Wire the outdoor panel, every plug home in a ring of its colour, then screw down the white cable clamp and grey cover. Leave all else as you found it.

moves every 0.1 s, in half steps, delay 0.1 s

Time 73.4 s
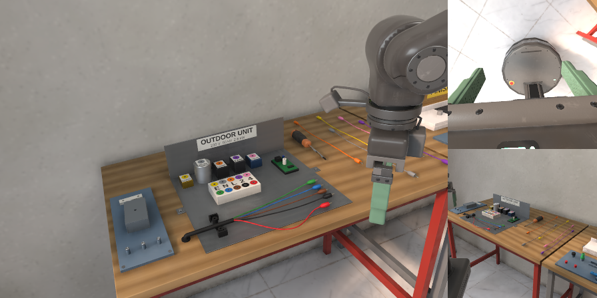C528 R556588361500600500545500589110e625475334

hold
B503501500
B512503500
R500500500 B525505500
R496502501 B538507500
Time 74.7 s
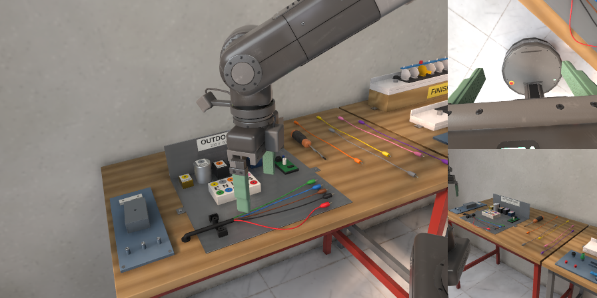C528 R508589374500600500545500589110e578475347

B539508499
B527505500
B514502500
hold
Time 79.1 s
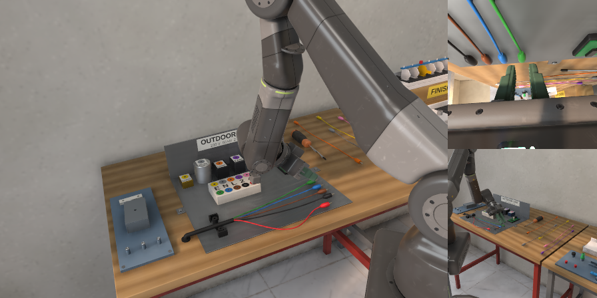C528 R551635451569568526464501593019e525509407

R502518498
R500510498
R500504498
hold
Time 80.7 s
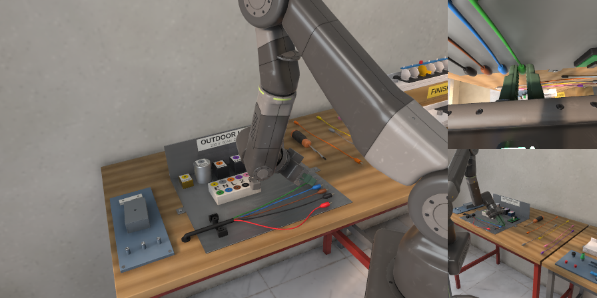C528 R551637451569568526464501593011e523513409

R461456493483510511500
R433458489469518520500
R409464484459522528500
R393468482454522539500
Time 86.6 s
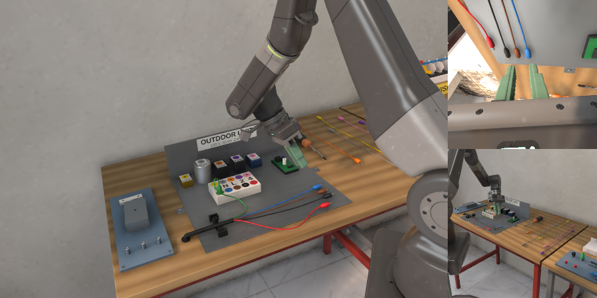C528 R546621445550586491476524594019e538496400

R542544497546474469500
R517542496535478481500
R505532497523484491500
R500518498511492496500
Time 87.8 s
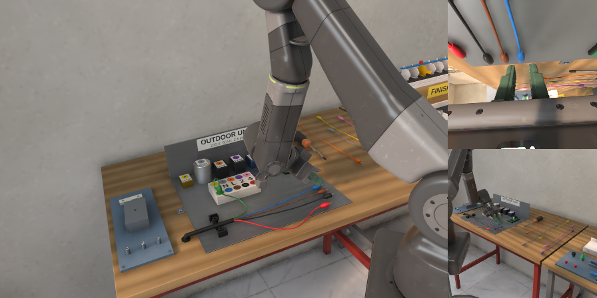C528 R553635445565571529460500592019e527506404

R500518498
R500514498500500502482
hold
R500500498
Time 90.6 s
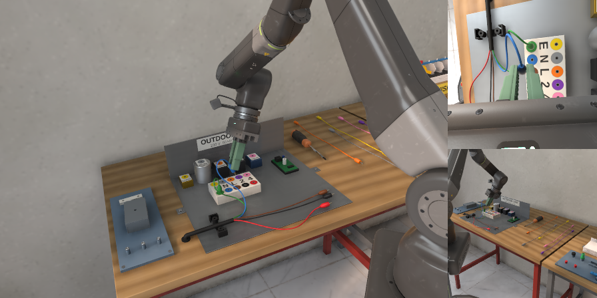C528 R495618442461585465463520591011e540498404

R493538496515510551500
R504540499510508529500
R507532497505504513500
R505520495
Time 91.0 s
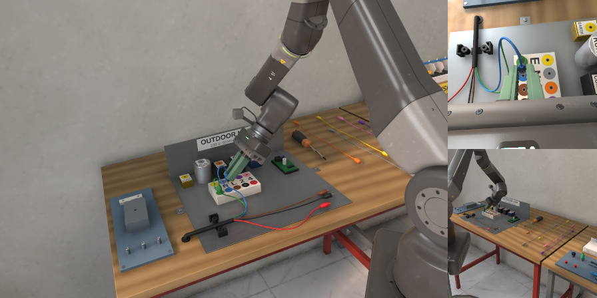C528 R493625442434571475465500594011e546501411

hold
hold
hold
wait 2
R500502498
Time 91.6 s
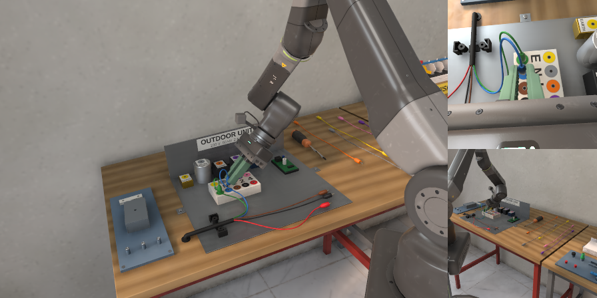C528 R493627442433571476465499594011e546502413

R498506498
R498510498
R498510498
R500510498
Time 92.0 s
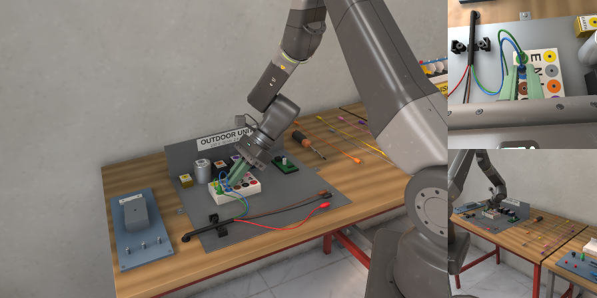C528 R493629442434571475465500594011e545503414

R500508498
R500510498
R500514498
R500516498
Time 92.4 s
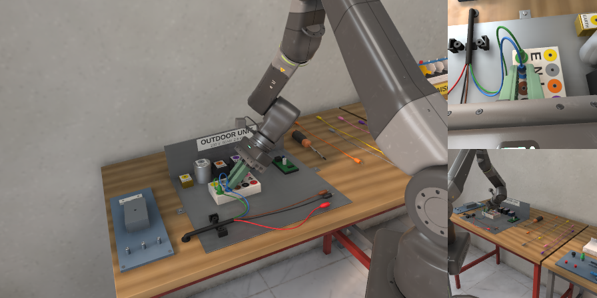C528 R493630442433570475465499594011e544504416

R498518498
R498522498
R498518498
hold
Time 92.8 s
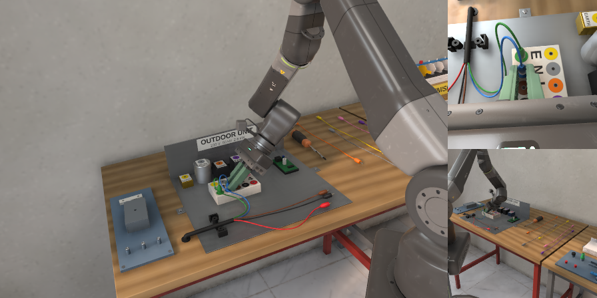C528 R493632442432569475465499594011e544506417

hold
R500508498501500496500
R500502498501500496510
R502500498501500496508
hold
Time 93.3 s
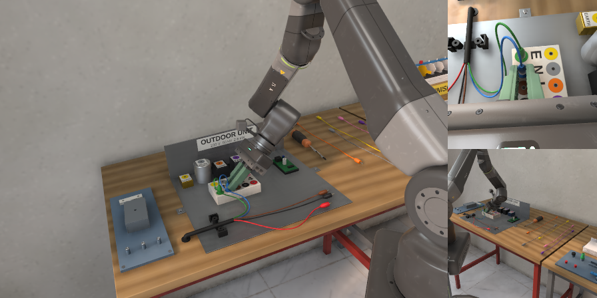C528 R493632442433569475465500594011e544506417

hold
hold
hold
hold
hold
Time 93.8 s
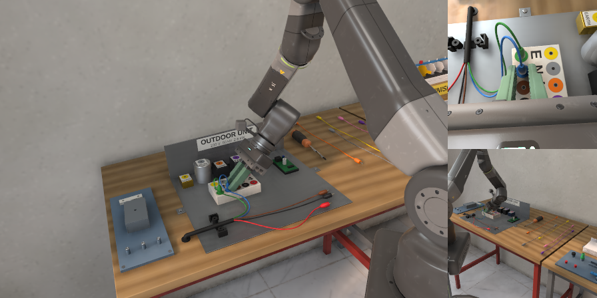C528 R493632442433570475465500594019e544506417

R502498498
R506494499
R514484503
R523466505496498491500
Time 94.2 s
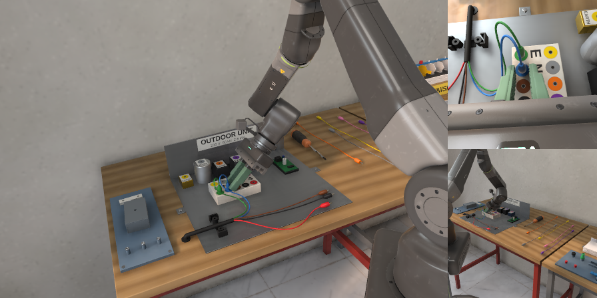C528 R494631442433570475465500594019e544505416

R531452507490496479500
R540444503485492458500
R555448500481490438500
R579464495485490423500
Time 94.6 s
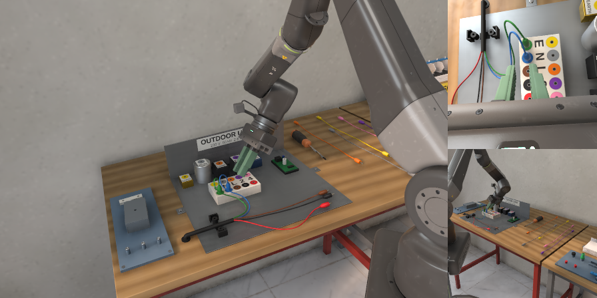C528 R501621444451581466463516591019e547499410

R603484491492490416500
R618498486503490416500
R625506483512490419500
R627510482523486425500
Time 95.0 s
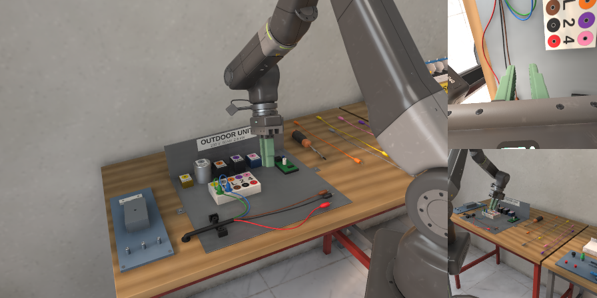C528 R523618442506592462474538589019e543497404

R625510481532482431500
R615516483540478439500
R598524485546476449500
R568536489548472462500
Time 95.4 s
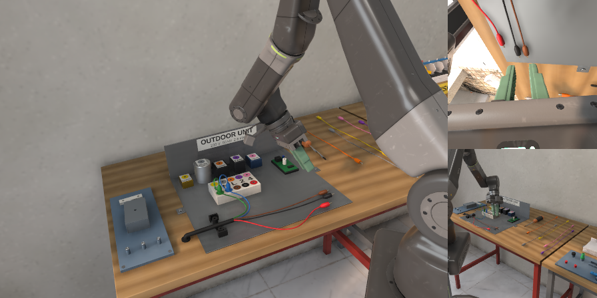C528 R548621439553584489478526594019e538495399

R539544490545470473500
R516542493536474486500
R505530495524482493500
R502516498511492496500
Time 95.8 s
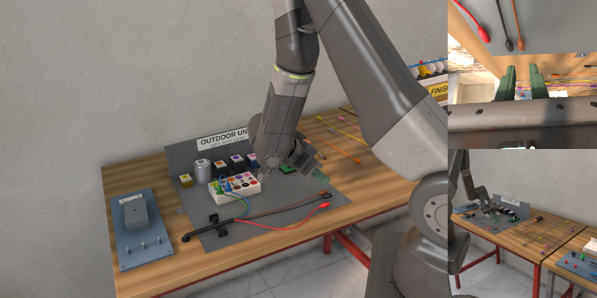C528 R555629438565573521465505593019e530500398

hold
hold
hold
R500514498502500500500
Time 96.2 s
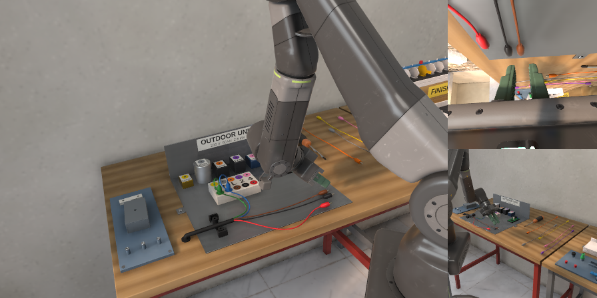C528 R556631438565571527461501592019e528502399

R502530500502502500500
R502534500
R500528500
R500518498
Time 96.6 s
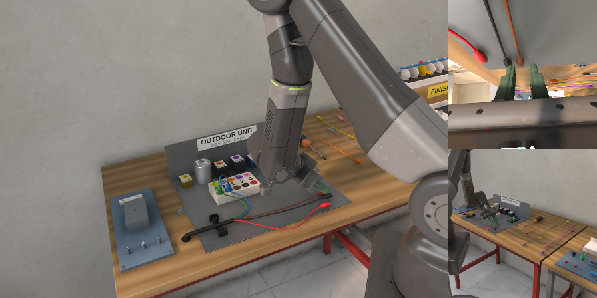C528 R556636438566570527462500593019e525506403

R500520498502500502482
R500520498501500504500
hold
R500520500
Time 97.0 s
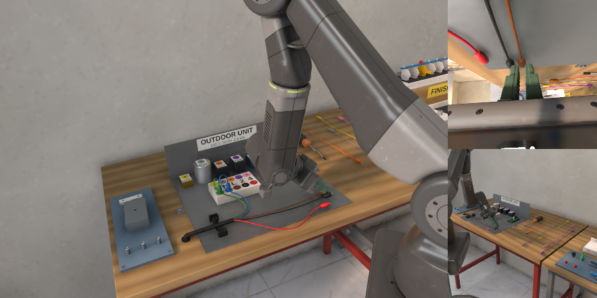C528 R556636438567569527462501593008e523507403

hold
hold
hold
hold
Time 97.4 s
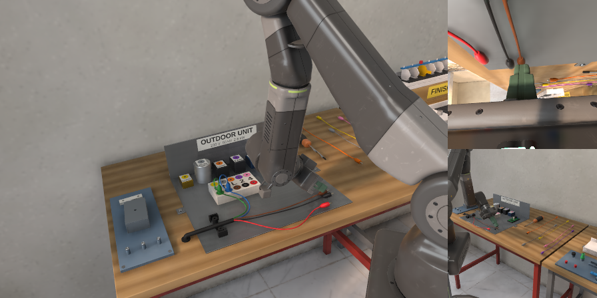C528 R556636438567569528462499593000e523507403

R500512498
R501502496497500505519
R503500497
hold
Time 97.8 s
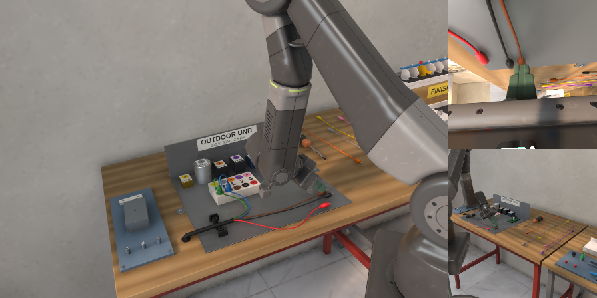C528 R555636438566570528462499592000e524506402

hold
hold
R500500498
R500498498500500500520
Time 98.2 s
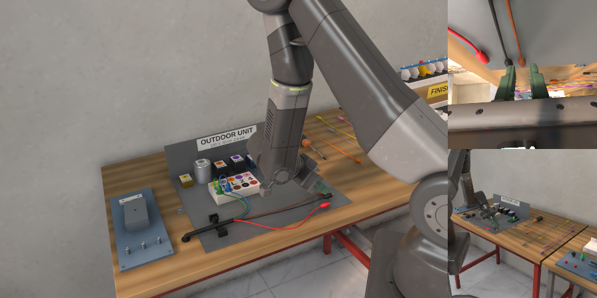C528 R555636438565571527462499592019e525506402

R500492498
R502486498500500500540
R502472500500500500540
R502462500500500500520
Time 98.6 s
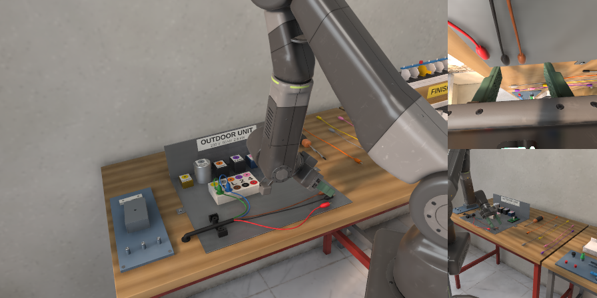C528 R556634438565571527462500593071e525505401

R500458500
R502462498
R502470500
R502480500
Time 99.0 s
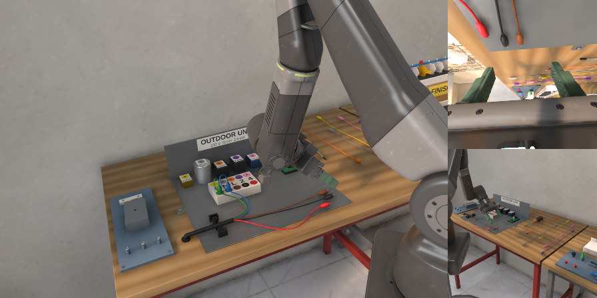C528 R556625438565571527462500593080e530499397

hold
hold
hold
R500498498
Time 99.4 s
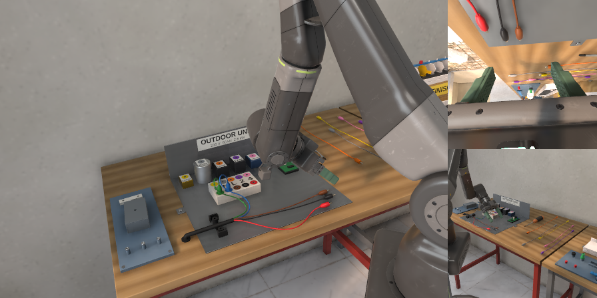C528 R556624438565571527462500593080e532497395

hold
hold
hold
hold
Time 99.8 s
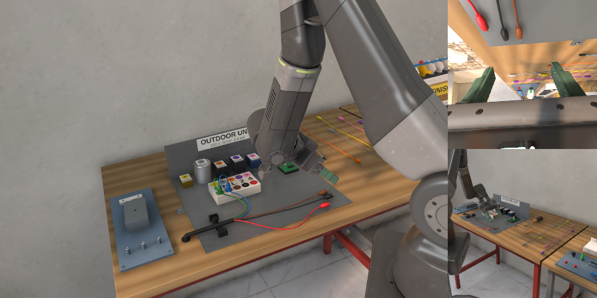C528 R556624438565571527462500593080e532497395

hold
hold
hold
hold
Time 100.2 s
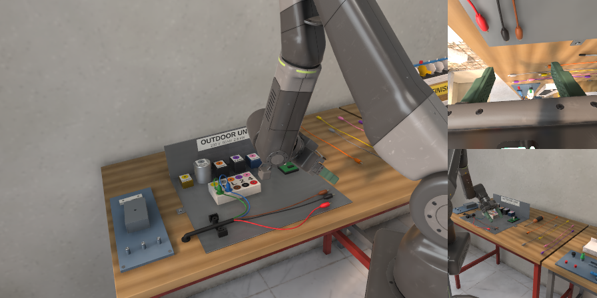C528 R556624438565571527462500593080e532497395

hold
hold
hold
R500520498500500500460
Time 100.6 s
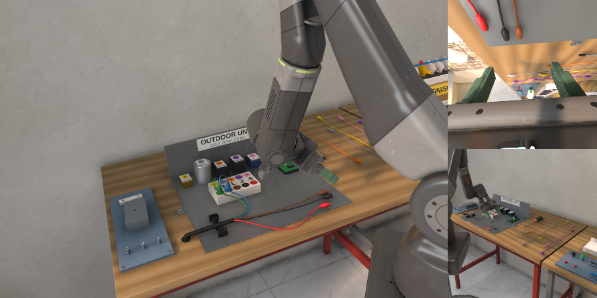C528 R556624438565571527462500593080e532497395

R500538500500500502460
R500546500500498500460
R500544498500498500500
R500530498500498500460
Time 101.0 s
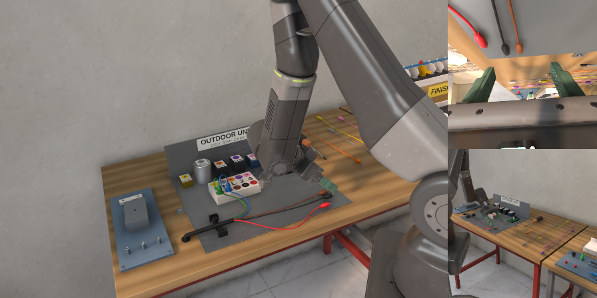C528 R555632438565571527461500592068e528502399

R500514500500500502462
R500508498
R502510498
R502514498
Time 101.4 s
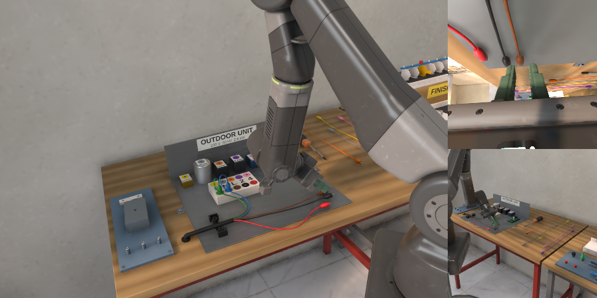C528 R555635439565571527461500592019e525505402

R500514498
R500518498
R500520498500500502482
R500522498
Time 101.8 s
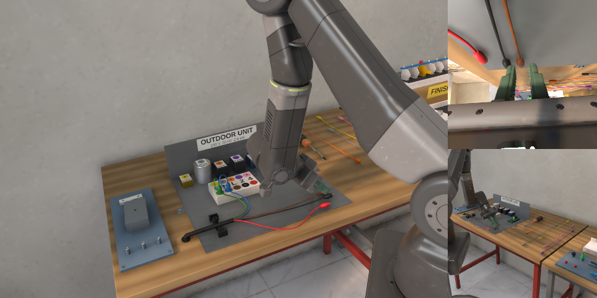C528 R555636439566570527461501592018e524507403

R500520498501500504500
hold
hold
hold
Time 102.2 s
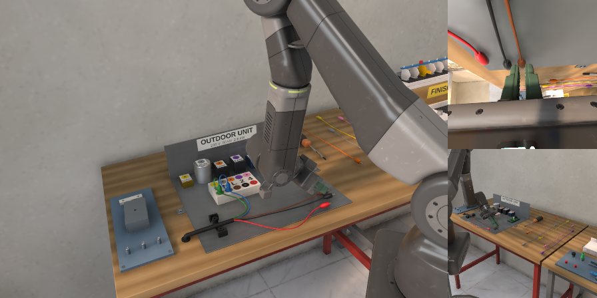C528 R556636438566569528461500592008e524507403

hold
R500510500
R500502498497500505512
R500504498
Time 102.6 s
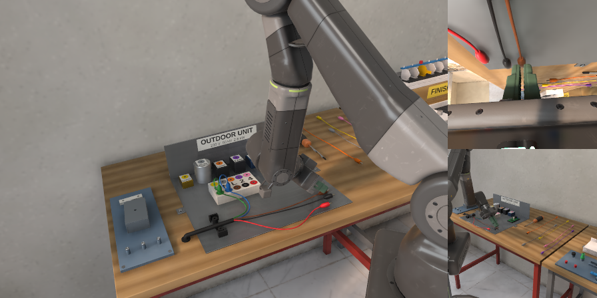C528 R556636438566569528461500592004e524507403

hold
R502504500500500502500
R502502498500500502520
R502494498
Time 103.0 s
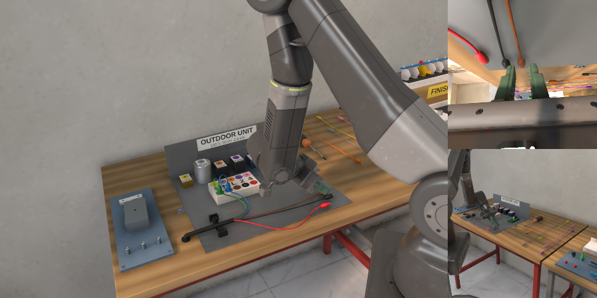C528 R555636438565571527461500592019e525506403

R502486498502500500540
R502472500502500500540
R500462498500500500520
R502458498
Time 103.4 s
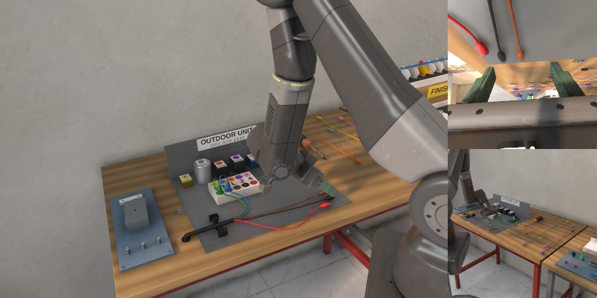C528 R555632438565571527461500592080e526504401

R502460500
R502468500
R500480500
R500490500
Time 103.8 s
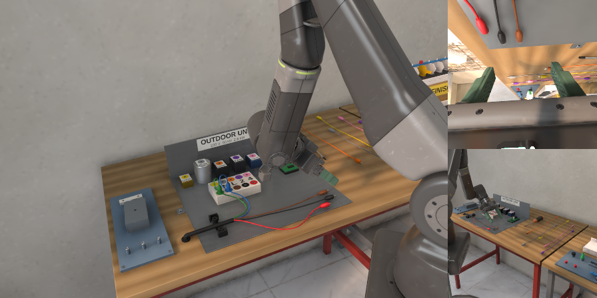C528 R556624438565571527461500592080e531497396

hold
hold
hold
hold
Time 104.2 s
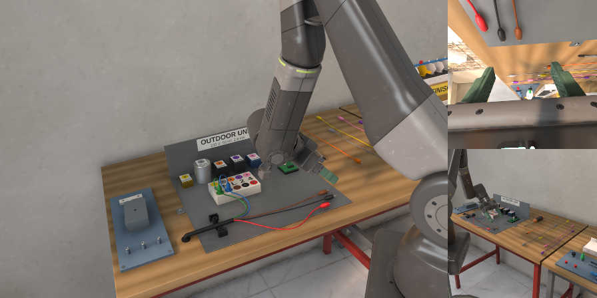C528 R555624439565571527461500592080e532497395

hold
hold
hold
hold
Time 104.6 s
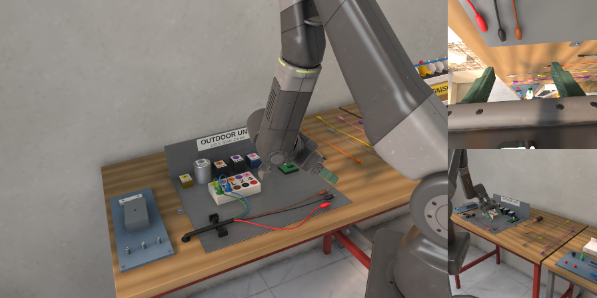C528 R555624439565571527461500592080e532497395

hold
hold
hold
hold
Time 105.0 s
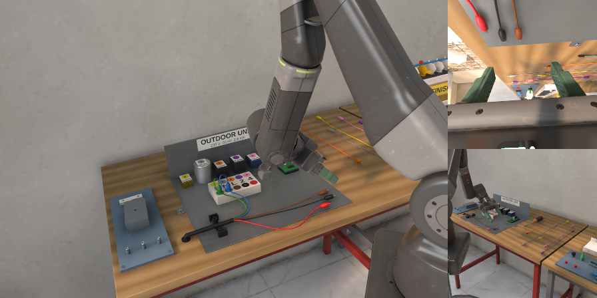C528 R555624439565571527461500592080e532497395

hold
hold
hold
hold
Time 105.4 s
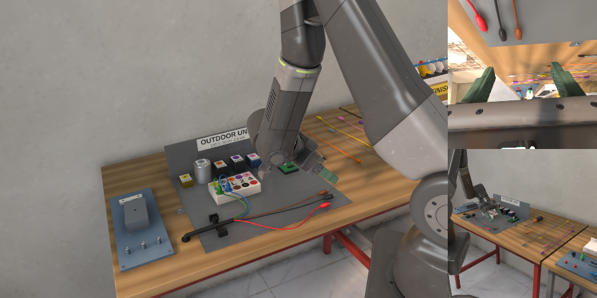C528 R555624439565571527461500592080e532497395

R500518498500500500460
R500538498500500500460
R502548498500500500460
R503544497
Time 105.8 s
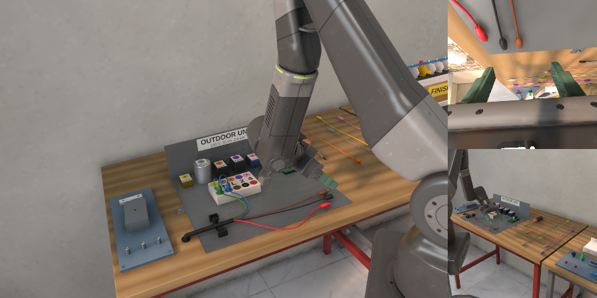C528 R555629439565571527461500592080e529500398

R500528498
R500514498502500500460
R500508498502500500478
R500510498
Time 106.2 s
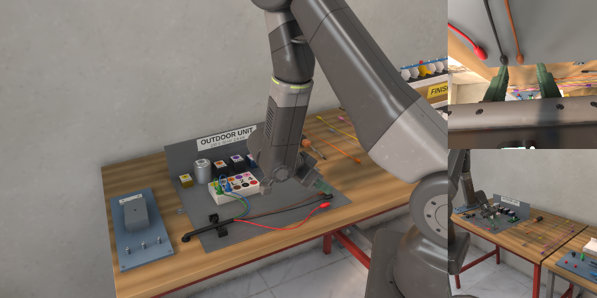C528 R556635438565571528461500592040e525505402

R500512498
R502516498
R500518498
R502520498500500502481
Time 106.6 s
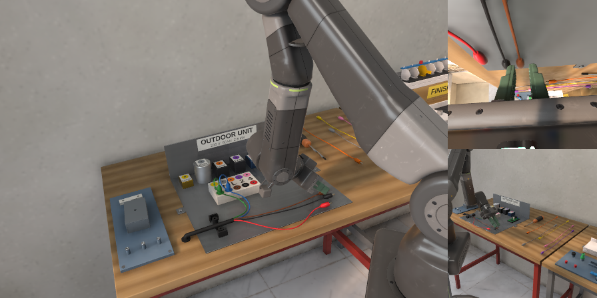C528 R555636439566570528461500592018e524507403

R503518495
hold
hold
hold
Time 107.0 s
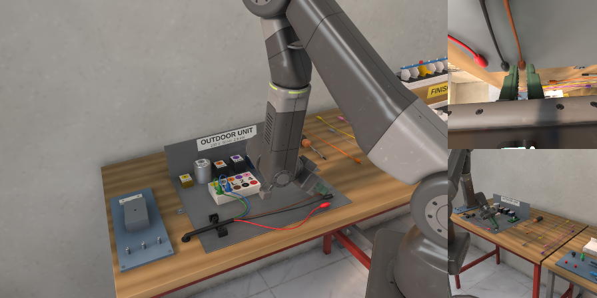C528 R555637438566570528461499592011e523508404

hold
hold
hold
hold
